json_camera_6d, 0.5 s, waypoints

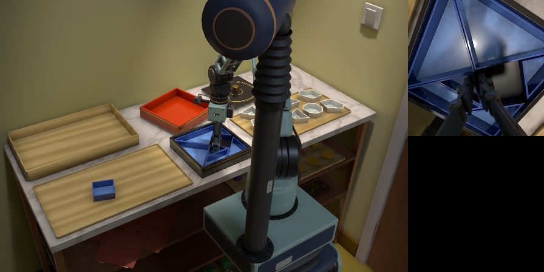R 46 37 1642, -3 86 50, 19 -49 85, 13. Base. Camera 1830, 1 -82 -58
{"arm": {"position": [0.046, 0.037, 1.642], "rotation": [-0.982, -0.124, 0.146, 0.188, -0.488, 0.853], "gripper": 0.013}, "base": [0.000, 0.000, 0.000]}

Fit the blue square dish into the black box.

{"arm": {"position": [0.030, -0.002, 1.604], "rotation": [-0.978, -0.129, 0.163, 0.206, -0.494, 0.845], "gripper": 0.026}, "base": [0.000, 0.000, 0.000]}
